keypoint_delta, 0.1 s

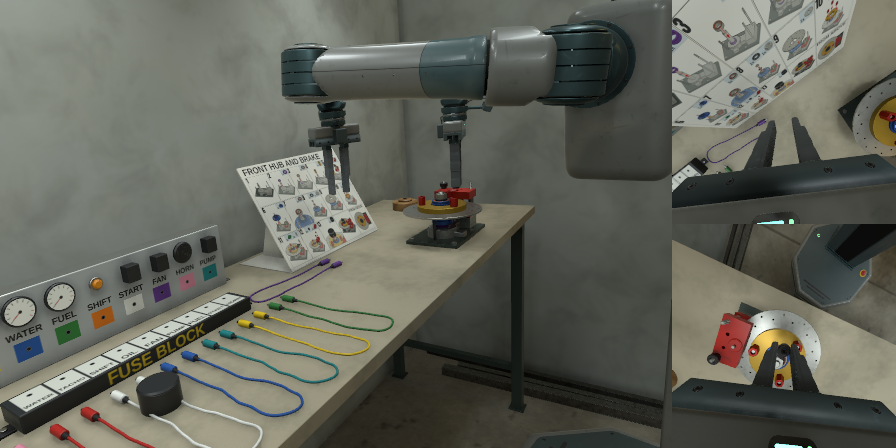R 312 229 1285, 0 100 0, -33 0 -94, 22. L -11 212 1239, 0 100 0, 90 0 44, 30. Base. Camera 394, -2 24 97, 100 9 0

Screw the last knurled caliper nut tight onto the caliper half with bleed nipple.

R534494553495499480509500522 L500500500 B500500500
